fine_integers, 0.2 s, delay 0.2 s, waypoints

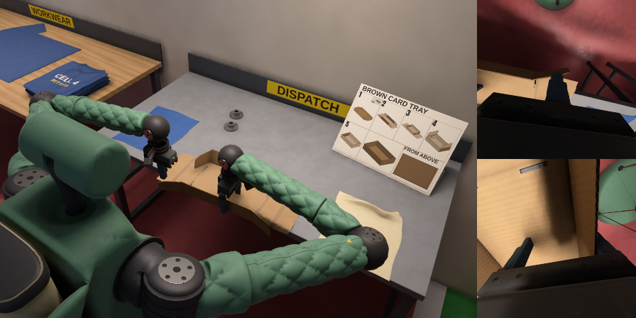R 585 -43 15, 1 0 -100, -100 -9 -1, 98. L 483 181 102, 0 0 -100, -9 100 0, 0. Base. Camera -215 -585 1054, 64 41 -65, 55 -83 2
58541,-4334,1457,-23167,21141,-99,9785,48252,18060,10174,-1421,31370,-20,0,0,0,0

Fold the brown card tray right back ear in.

59248,-4318,917,-23248,21185,11,8815,48022,17780,7630,-1429,31384,-32,0,49,-38,1
